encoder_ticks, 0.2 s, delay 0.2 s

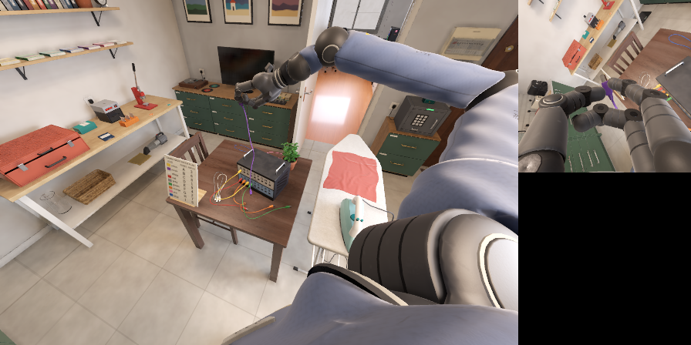R joints 115 82 -100 124 -46 -4 -112, 768 -383 1437, 72 41 -56, -8 -75 -66, 0, tips 0 -10 166, 15 14 176, -15 -25 119. Torso joints 911. Base. Camera 124 -55 1731, 61 -39 -69, -54 -84 0
3353,2976,913,3461,1528,2008,771,0,0,-10,166,15,14,176,-15,-25,119,911,0,0,2048

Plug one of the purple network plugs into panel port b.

3342,3059,932,3436,1489,2148,723,0,0,2,159,15,-2,169,-15,-25,119,911,0,0,2048
